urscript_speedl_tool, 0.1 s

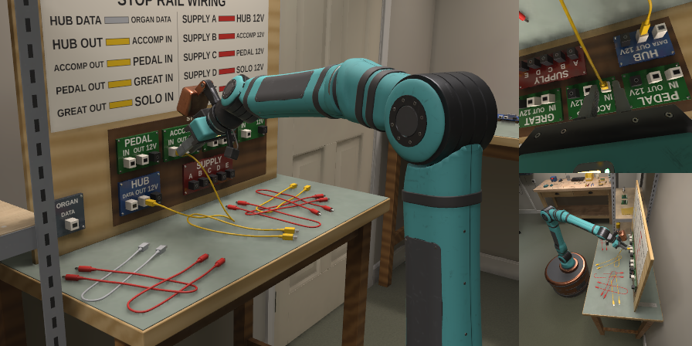R -168 330 1389, -63 61 48, -61 0 -80, 26. Base. Camera 1374, 0 27 96, 100 -1 0

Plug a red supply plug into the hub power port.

speedl(in_tool([0.076, 0.139, -0.127, -0.23, 0.00, -0.18]), a=5)
rq_move(195)
set_base([0.000, 0.000, 0.00])
